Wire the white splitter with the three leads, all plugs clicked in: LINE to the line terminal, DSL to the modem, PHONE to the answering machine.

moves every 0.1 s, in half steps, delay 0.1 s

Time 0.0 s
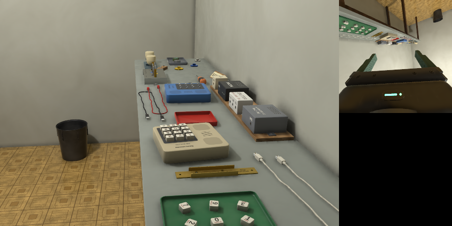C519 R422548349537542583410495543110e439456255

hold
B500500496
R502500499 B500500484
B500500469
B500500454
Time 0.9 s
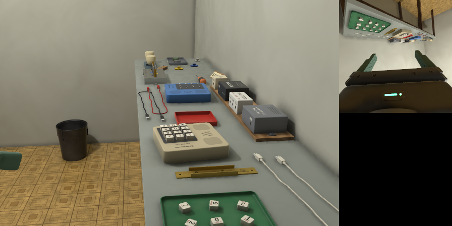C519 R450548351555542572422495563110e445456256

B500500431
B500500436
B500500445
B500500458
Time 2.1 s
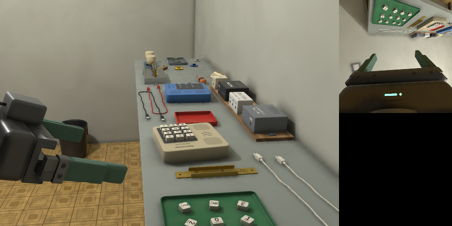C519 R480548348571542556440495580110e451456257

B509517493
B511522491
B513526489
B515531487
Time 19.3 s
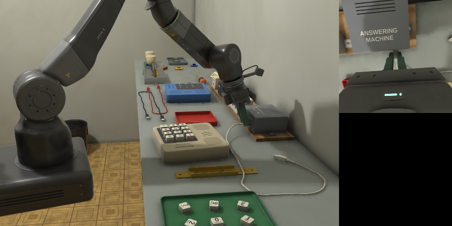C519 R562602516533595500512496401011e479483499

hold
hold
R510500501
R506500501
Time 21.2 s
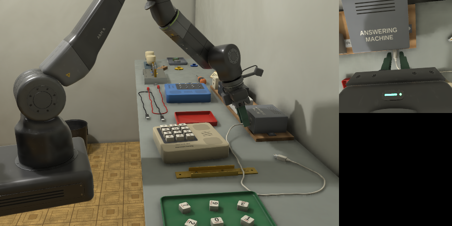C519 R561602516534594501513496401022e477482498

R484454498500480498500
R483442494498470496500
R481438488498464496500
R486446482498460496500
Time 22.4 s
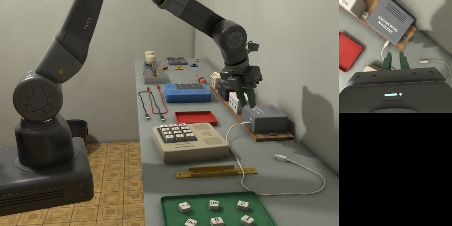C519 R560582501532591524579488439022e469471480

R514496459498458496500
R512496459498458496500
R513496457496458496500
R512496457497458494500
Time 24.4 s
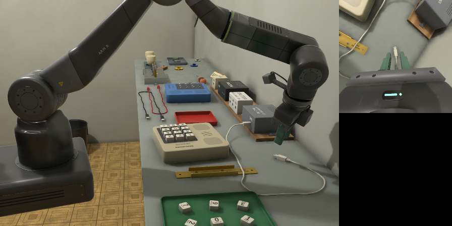C519 R575596466494592539565474571025e500496461

hold
R498498500500500500500
hold
R498498502
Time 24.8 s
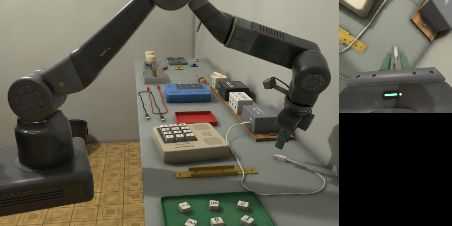C519 R576597466493592539563474573025e500497461

hold
hold
R498498504
hold
hold
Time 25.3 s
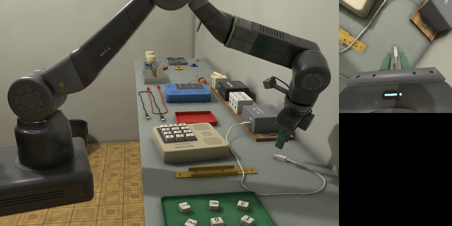C519 R576597466493592539563474573025e500497461

hold
R500504502
R502514502498500502500
R506528505498502504500
R508538505498502504500
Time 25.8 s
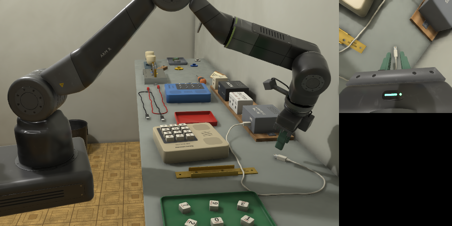C519 R576599467492592538564475573025e502500462

R508538505
R506534505498500500500
R502524504
R500516504
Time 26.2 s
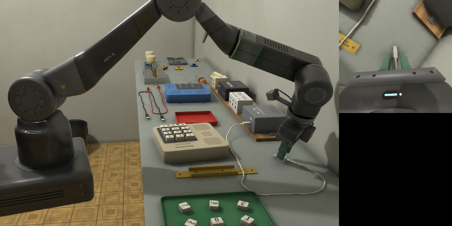C519 R578608468491592537564477573025e506505462

R500508502
hold
R500502502500500500475
hold
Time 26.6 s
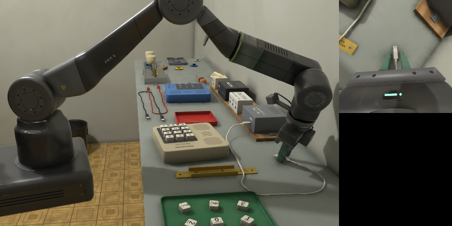C519 R578609468491592537564477573025e506505462

hold
hold
hold
hold
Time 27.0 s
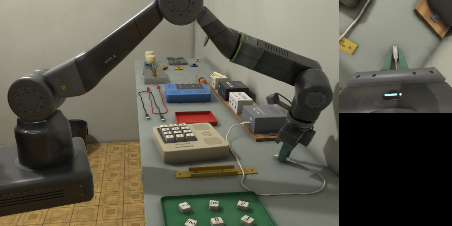C519 R579609468491592537564477573012e506505462

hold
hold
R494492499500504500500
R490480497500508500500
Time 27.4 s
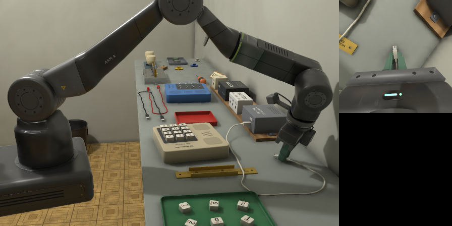C519 R578608468491592537565477572011e506505462

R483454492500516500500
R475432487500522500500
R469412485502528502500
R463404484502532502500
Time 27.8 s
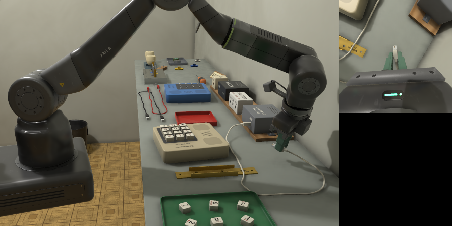C519 R574596465497592539576477561012e498494461

R461400490500538502500
R458402500500540504500
R456414514502540504500
R455428527502540504500
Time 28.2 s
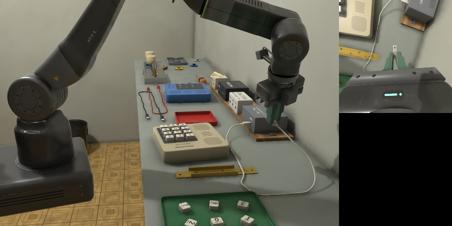C519 R565575465506592539591479536011e481478461

R453442545502542504500
R452454559500542502500
R452470573500542502500
R453480584502542504500
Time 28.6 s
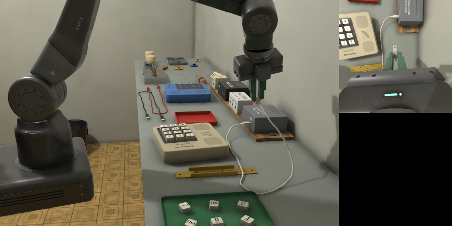C519 R556566477516592536598480506011e465467467

R458488590502542504500
R464492593502542502500
R470494593502542502500
R474496592502540504500
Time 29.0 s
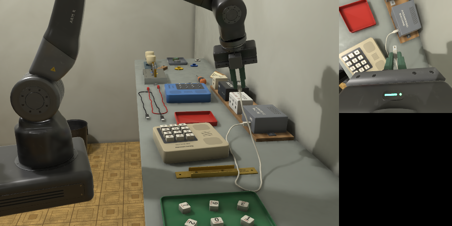C519 R549564494524592531596482479011e456463472

R484498577502534502500
R490500559502526502500
R493500550502522502500
R493498548500520502500
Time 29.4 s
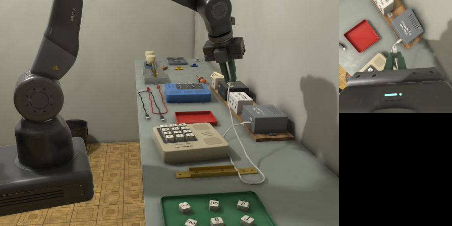C519 R546564511529592525588485455011e451462480

R495500550500520500500
R497500550502522500500
R497500550502522500500
R497500550500520500500
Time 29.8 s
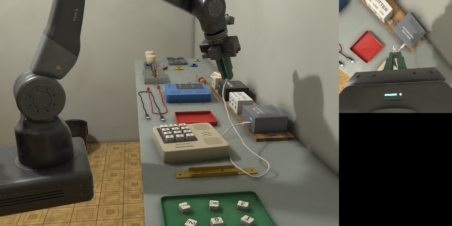C519 R545564522532593521580485442011e451463485

R495502550500520502500
R495502548502522502500
R497502548502522502500
R497502552502522500500
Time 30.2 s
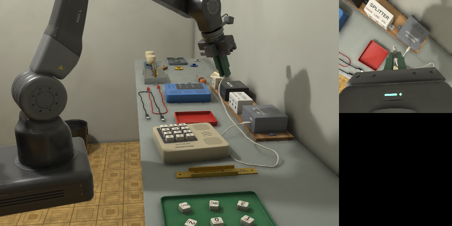C519 R545565532533593516570487430011e452465491

R497512566502528502500
R498522578502538502500
R502538581500542502500
R504552577502542502500
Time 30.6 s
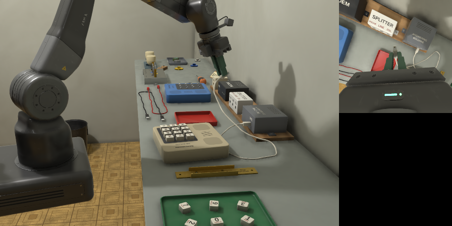C519 R545570548535594507550488414011e456470502

R505568567502542502500
R506576557502542502500
R505576547502536502500
R506566537502530502500
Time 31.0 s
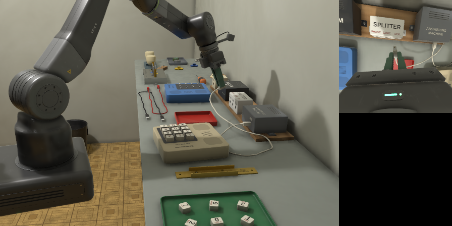C519 R546584560534594498526489404011e462479514

R503546524502522500500
R501526512502512500500
R500510504502506500500
hold
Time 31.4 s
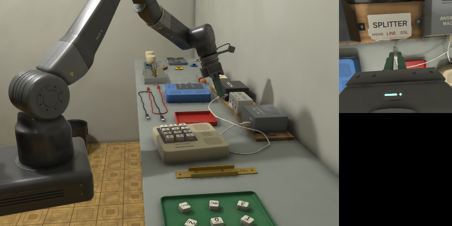C519 R547593565532594494512490401011e466487522

hold
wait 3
R501498494
hold
hold
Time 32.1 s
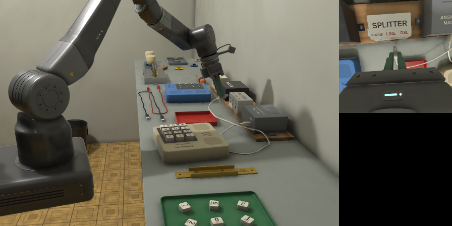C519 R547593565532594494512490401011e466488522

hold
R498498502500500504500
R499500508501500508500
R500506516502502516500
R502510524503502524500
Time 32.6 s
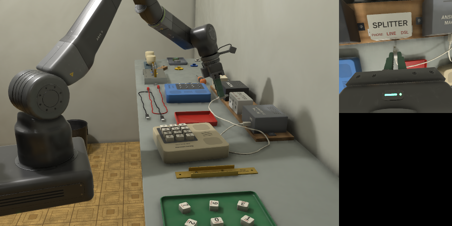C519 R547593566528596494512491401011e468490523

R503510532505500531500
R500512534507500533500
R501514530507502531500
R502516522506502523500
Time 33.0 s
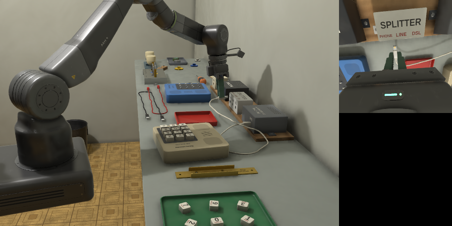C519 R548596574506600498512497401011e476500527

R505520513503500512500
R506520505501500506500
R504512500
hold
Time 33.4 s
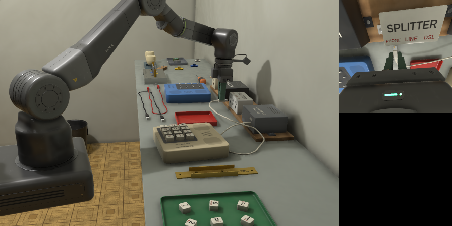C519 R549601576497600499512500401011e480506529

hold
hold
R502498498
R506498499502500498500
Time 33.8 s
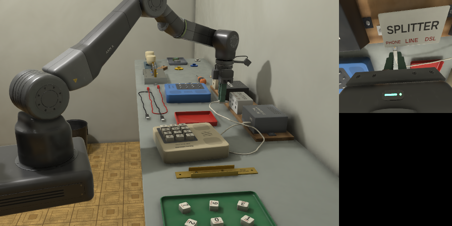C519 R549601577497600499512500401011e480506529

R508498499
R508496499
R508498499
R508498499
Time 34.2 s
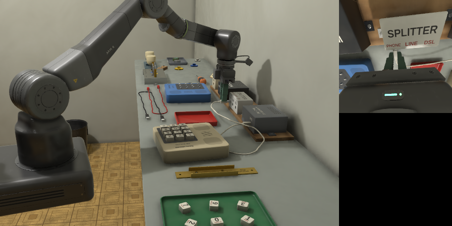C519 R551601577498600500512501401011e481507529

R508498501
R506498499
R504498498
hold
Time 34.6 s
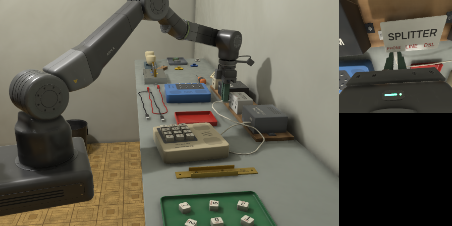C519 R552601577497600500512500401011e482508529

hold
R508498499
R512498499
R514498499
R518498500
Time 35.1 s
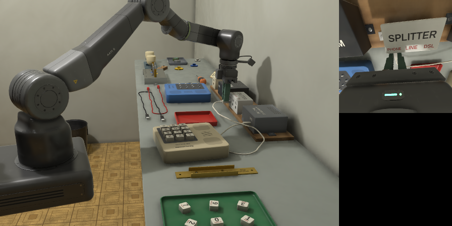C519 R553601577496600500512500401011e483510530

R522498502
R522498502
R518498502
hold
